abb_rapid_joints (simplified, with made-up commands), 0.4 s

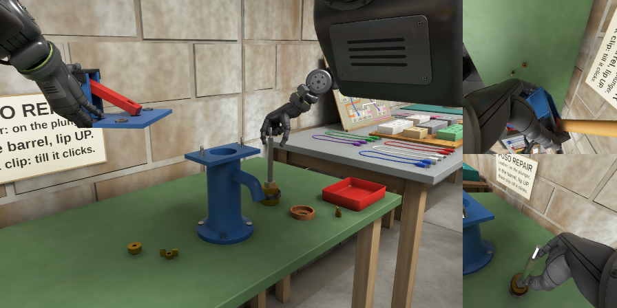R joints 64 52 -87 93 78 -33 24, 547 -153 179, -14 32 -94, 92 40 0, 27, tips 13 12 104, 12 66 105, 5 36 62, -8 34 56, -18 33 50. L joints 97 89 -108 109 119 -37 144, 517 333 349, 75 -66 -7, 12 3 99, 81, tips 13 10 103, 19 -95 102, 4 -94 105, -9 -96 100, -24 -82 89. Torso joints 800. Base. Camera -193 462 414, 81 -52 -27, -55 -84 -2
T_ROB_R: MoveAbsJ [64.2,51.5,-86.7,93.2,78.4,-32.8,23.6], v10, fine, tool0;
T_ROB_R: g_MoveTo 26.6;
T_ROB_R: Set_thumb [12.8,12.2,104.1];
T_ROB_R: Set_index [12.3,66.2,104.8];
T_ROB_R: Set_middle [5.4,36.5,62.2];
T_ROB_R: Set_ring [-8.5,33.8,55.7];
T_ROB_R: Set_little [-18.3,32.7,49.7];
T_ROB_L: MoveAbsJ [97.0,88.5,-107.9,109.1,118.6,-37.4,144.1], v10, fine, tool0;
T_ROB_L: g_MoveTo 80.6;
T_ROB_L: Set_thumb [13.2,9.9,102.9];
T_ROB_L: Set_index [18.9,-95.0,101.8];
T_ROB_L: Set_middle [3.8,-93.8,105.2];
T_ROB_L: Set_ring [-9.5,-96.2,100.0];
T_ROB_L: Set_little [-23.9,-82.2,88.8];
Set_torso [800.4];
Set_base [0.0,0.0,0.0];

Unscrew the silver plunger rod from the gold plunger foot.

T_ROB_R: MoveAbsJ [68.0,50.3,-90.5,100.5,50.5,-43.0,42.0], v80, fine, tool0;
T_ROB_R: g_MoveTo 26.8;
T_ROB_R: Set_thumb [13.0,13.1,104.1];
T_ROB_R: Set_index [12.2,66.2,104.8];
T_ROB_R: Set_middle [5.5,36.6,62.1];
T_ROB_R: Set_ring [-8.5,33.9,55.9];
T_ROB_R: Set_little [-17.6,32.5,49.3];
T_ROB_L: MoveAbsJ [97.2,88.7,-107.6,109.0,120.2,-38.2,144.0], v10, fine, tool0;
T_ROB_L: g_MoveTo 77.1;
T_ROB_L: Set_thumb [16.5,-33.1,102.9];
T_ROB_L: Set_index [16.1,-47.6,106.0];
T_ROB_L: Set_middle [4.3,-61.9,104.9];
T_ROB_L: Set_ring [-9.7,-73.7,104.8];
Set_base [0.1,-0.2,0.0];
